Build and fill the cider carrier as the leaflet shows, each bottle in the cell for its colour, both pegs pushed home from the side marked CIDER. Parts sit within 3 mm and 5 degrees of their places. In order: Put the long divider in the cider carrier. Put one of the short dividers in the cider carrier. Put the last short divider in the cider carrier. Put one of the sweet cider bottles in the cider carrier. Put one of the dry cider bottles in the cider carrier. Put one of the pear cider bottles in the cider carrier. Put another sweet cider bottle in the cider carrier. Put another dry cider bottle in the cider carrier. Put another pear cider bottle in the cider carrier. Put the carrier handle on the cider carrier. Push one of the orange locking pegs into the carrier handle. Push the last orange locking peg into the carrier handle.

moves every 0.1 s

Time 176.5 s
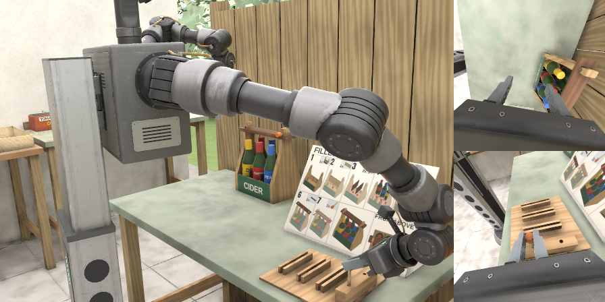C514 R565623474443554562574500568016e555535432 L496566662500600501580500560066e438480675

R495471517493497494500
R491473526489495490500
R489473533487494486500
R489473534486493484500
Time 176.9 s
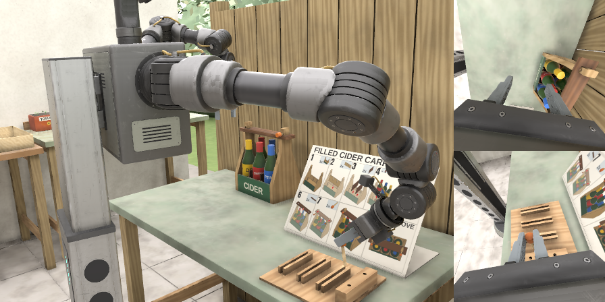C514 R562613484448570550569500572016e553523426 L496566662500600501580500560066e438480675

R490473534486493484500
R491473534487493484500
R491473535487494484500
R491473535488494484500
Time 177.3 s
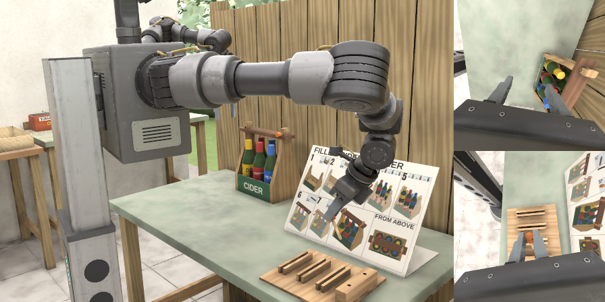C514 R559603497461587531563500578016e554514428 L496566662500600501580500560066e438480675

R491473535488494484500
R492473534489494484500
R493477529490494486500
R494481523492496489500
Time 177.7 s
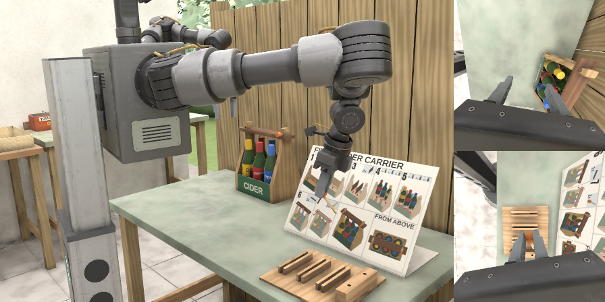C514 R557593509478596515557500582016e560505440 L496566663500600501580500560066e438480675

R497489513496497494500
hold
R500500499500500500500
hold
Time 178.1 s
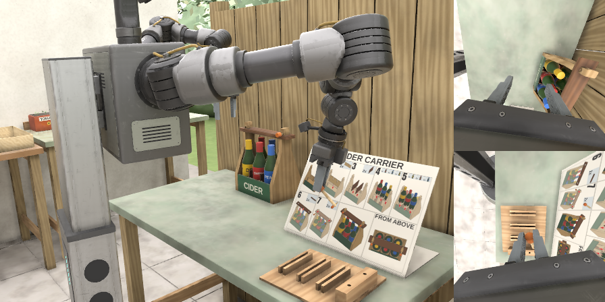C514 R556591511481597513556500583016e561502445 L496566662500600501580500560066e438480675

hold
R499500501
B500500502
B500500509
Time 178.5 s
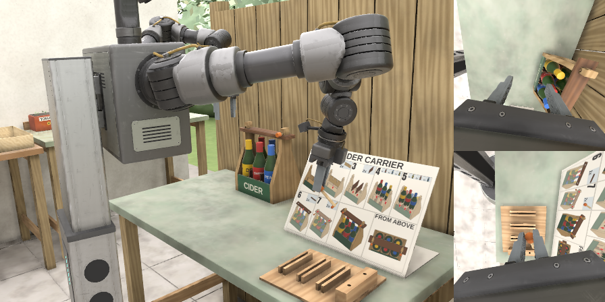C514 R556592512481597513555500583016e561502445 L495566663500600501580500560066e438480675

B500500520
L499500500 B500500531
L498500502 B500500540
R499499502 B500500549
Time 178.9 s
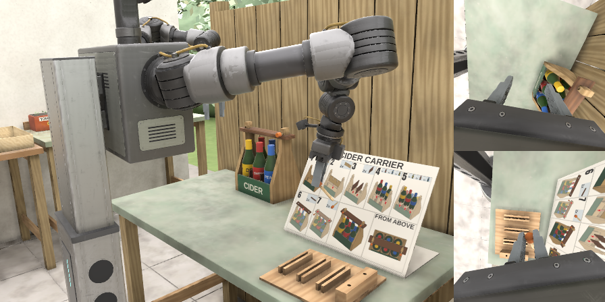C514 R557592524480597511548500588016e567502456 L482566668500600501574500567066e427480676

L498500501 B500500558
R500500501 B500500566
B500500572
L499500500 B500500578
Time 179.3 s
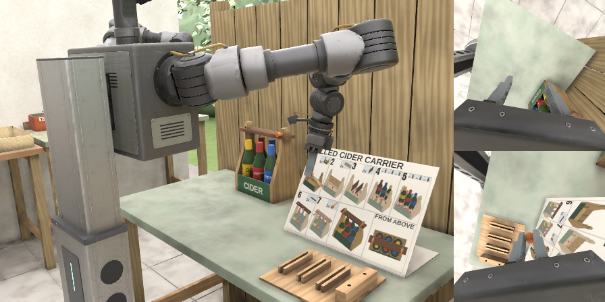C514 R556592545478597507532500595016e578502483 L458566676500600501562500579066e399480673

B500500581
B500500584
R499499500 B500500587
B500500585
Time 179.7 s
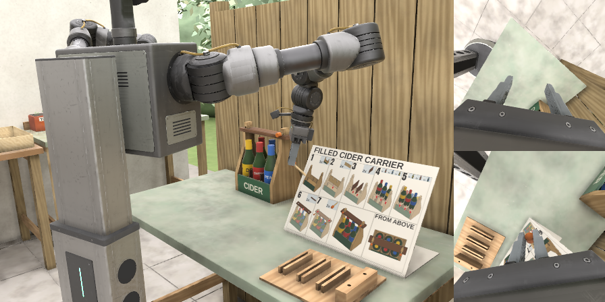C514 R546592579477597501506500600016e584502520 L417566679500600500539500592066e365480663

B500500584
B500500582
B500500577
B500500571
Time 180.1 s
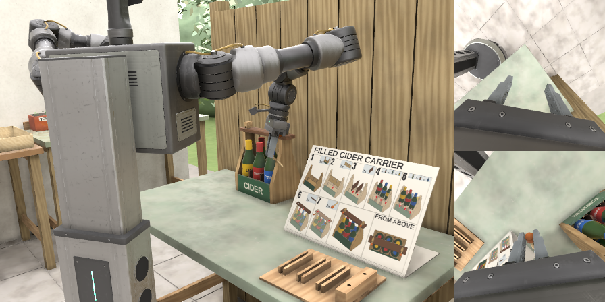C514 R530591605477597496483500599016e581502556 L382566672500600500517500599066e335480645

B500500565
R501500499 B500500557
B500500549
L501499500 B500500540
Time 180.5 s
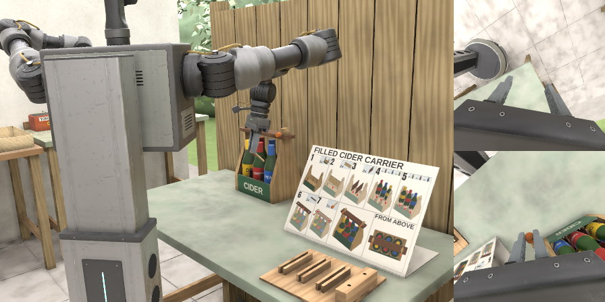C514 R517591620478597493468500595016e574502582 L360566663500600500501500600066e316480627

B500500529
B500500519
R502501499 L502500500
L502500501
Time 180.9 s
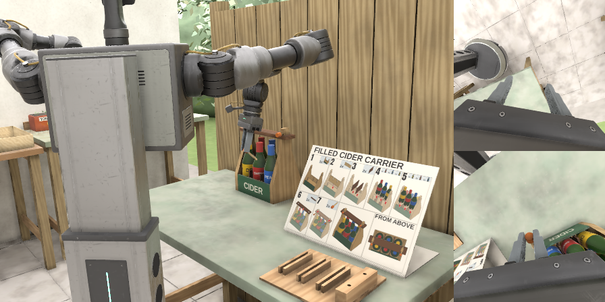C514 R513592624479597492463500593016e570502591 L354566660500600500496500600066e310480620

hold
L501499500
hold
hold
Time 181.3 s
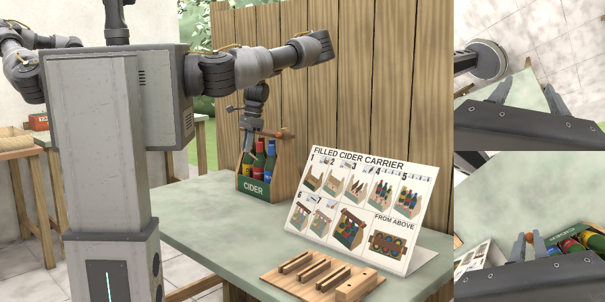C514 R513592624479597492464500593016e570503590 L354566660499600500496500600066e311480621

hold
hold
R499499508502499496500
R496497517504498492500
R492495530506496487500
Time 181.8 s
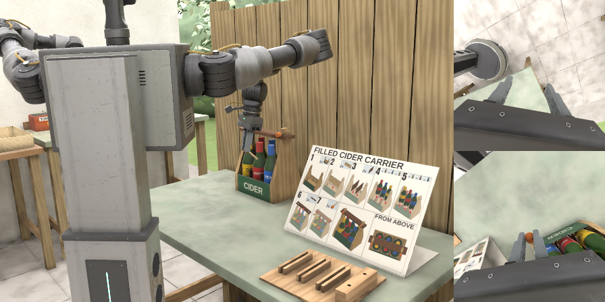C514 R513591626483598494463500593016e568501593 L355566660499600500497500600066e311480621

R488494539507495485500
R487493546508494483500
R486493547509494482500e447482539
R486493546510493482500e441476535
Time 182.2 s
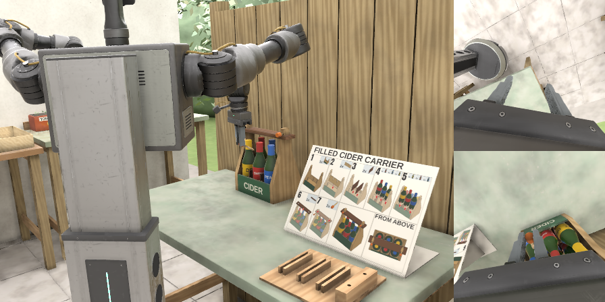C514 R509589642504600502456500590016e551496609 L354566661499600500496500600066e311480621

R486492546511493483500e438477531
R486491547511493483500e441484526
R486491547511493483500e445492522
R486492548511493484500e444498520
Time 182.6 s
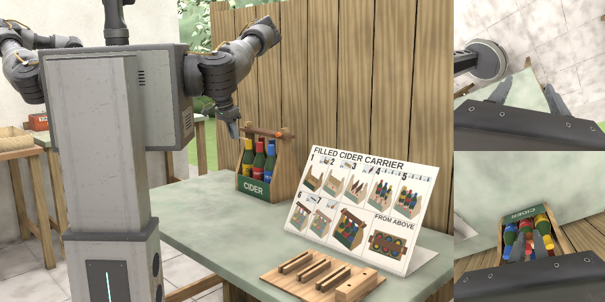C514 R504586660526595516448500585016e529489620 L354566660499600500496500600066e311480621

R487492546511493484500
R489493539510495487500
R491494530508496490500
R495496517505497494500
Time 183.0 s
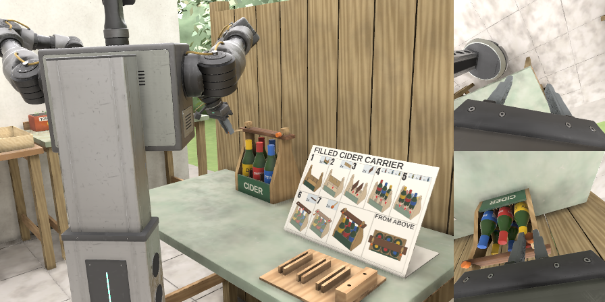C514 R500584675540588528442500582016e512490625 L354566661499600500497500600066e311480621

hold
hold
hold
hold
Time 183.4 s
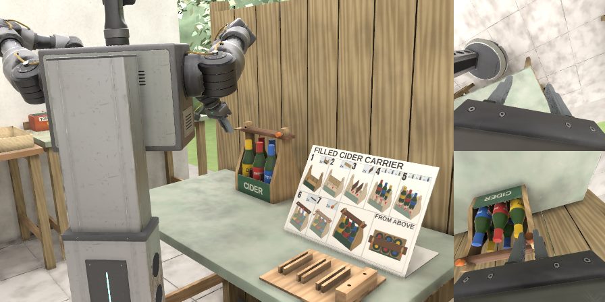C514 R499583678542585531440500580016e510490626 L354566660499600500497500600066e311480621

R500500500
R502500502
R504500503
R506500504
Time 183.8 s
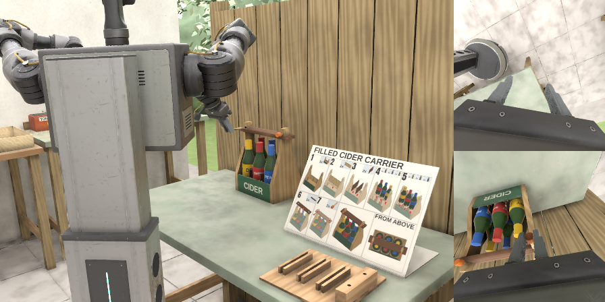C514 R500583678542585531440500580016e510491626 L354566660499600500496500600066e311480621

R506501504501500501500
R505501504
R505500504
R505500504
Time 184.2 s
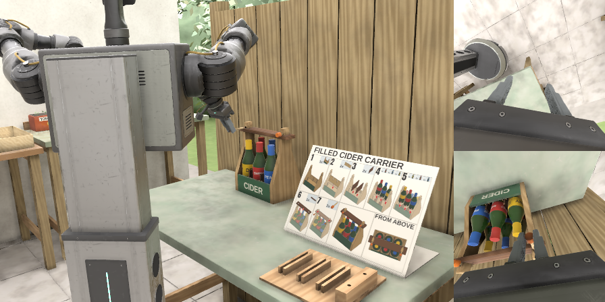C514 R502583680542585532440499580016e512491626 L354566660499600500496500600066e311480621

R505500504
R505500503
R505500504
R506500504
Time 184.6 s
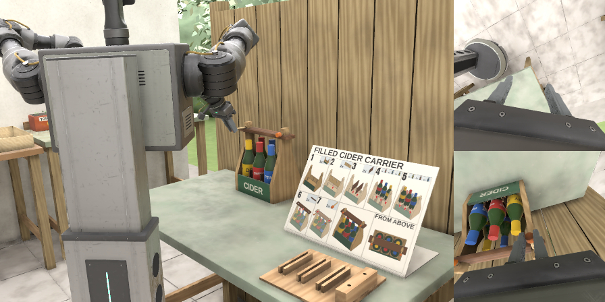C514 R504583681542585532440499580016e513491626 L354566660499600500496500600066e311480621

R506500504
R505500504
R505500504
R505500504
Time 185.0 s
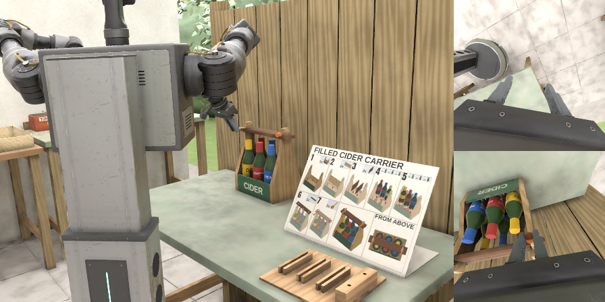C514 R506583683542585532440499580016e514492625 L354566660499600500497500600066e311480621

R506500504
R505500504
R505500504
R505500504
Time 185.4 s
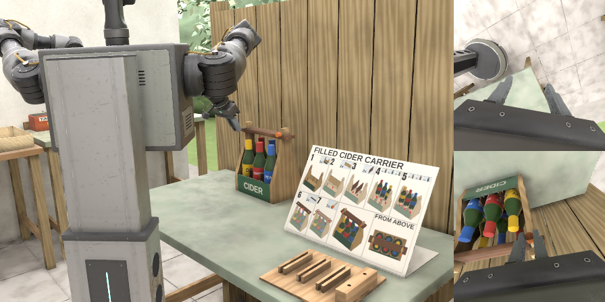C514 R507583684542585532440499580016e514492625 L354566660499600500497500600066e311480621

R506500504
R506500504
R506500504
R505500504
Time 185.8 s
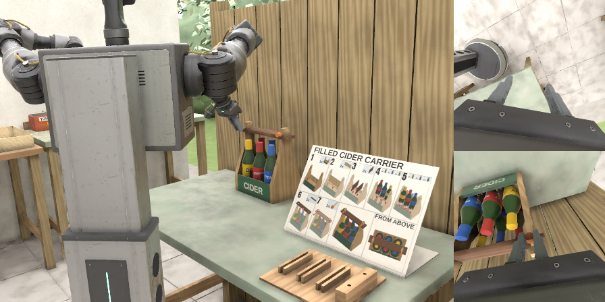C514 R510583686542585532440499580016e515492625 L354566660499600500497500600066e311480621

R505500504
R505501504
R505501504
R505501504
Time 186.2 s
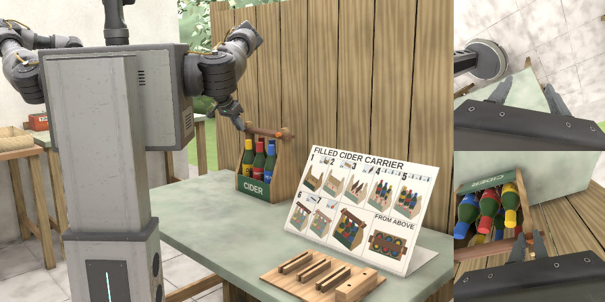C514 R512583687542585532440499580016e516493625 L354566660499600500497500600066e311480621

hold
hold
R500500500
hold
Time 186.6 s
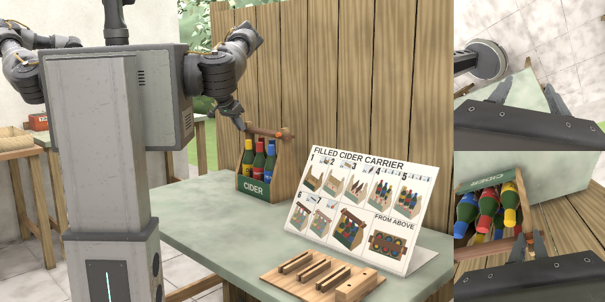C514 R512583687542585532440499580016e516493625 L354566660499600500496500600066e311480621

hold
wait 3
R501501500500500500516
hold
hold
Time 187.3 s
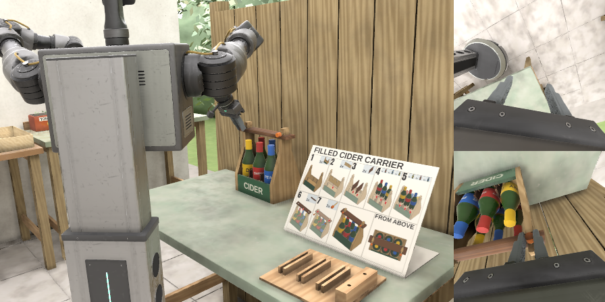C514 R512583687542585532440499580020e516493625 L354566660499600500497500600066e311480621

hold
hold
hold
R498496499
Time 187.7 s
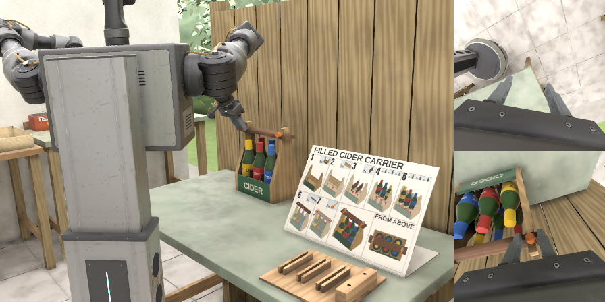C514 R512583687542585532440499580032e516493625 L354566660499600500497500600066e311480621

R494488496
R489478492
R485468487
R483461485
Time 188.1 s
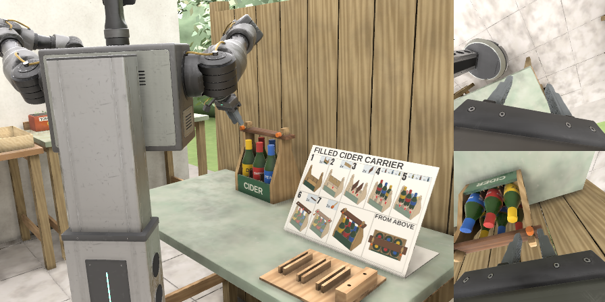C514 R508574684542585532440499580032e516488624 L354566661499600500497500600066e311480621

R482457485e491466489
R483459486499500500500e486462487
R486465489e486466487
R490475492e489475490
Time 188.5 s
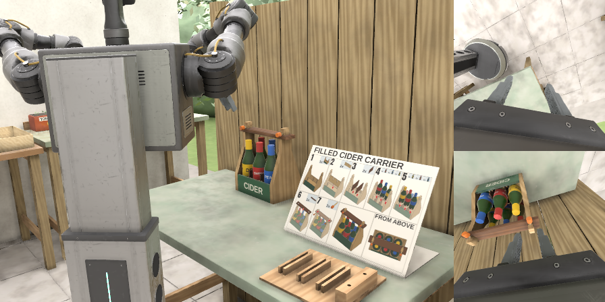C514 R502559680541585532440499580032e512475619 L354566660499600500496500600066e311480621

R495487496e494487494
hold
hold
hold
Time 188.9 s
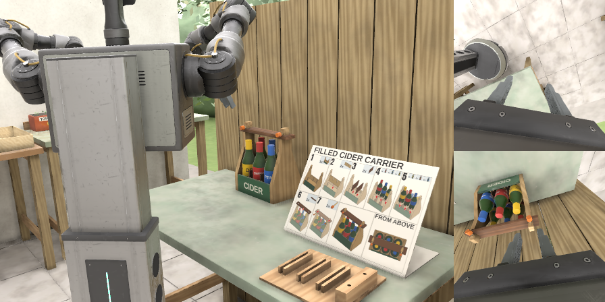C514 R501557679541585532440499580032e510471618 L354566660499600500497500600066e311480621

hold
hold
hold
hold
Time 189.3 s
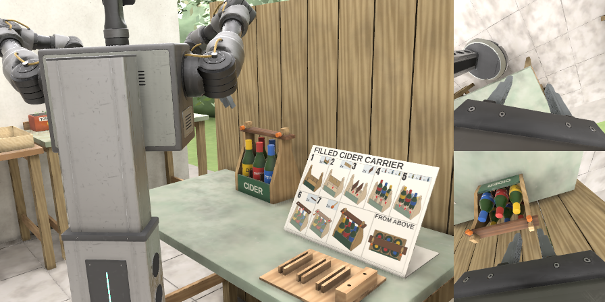C514 R501557679541585532440499580032e510471618 L354566660499600500497500600066e311480621

hold
hold
hold
hold
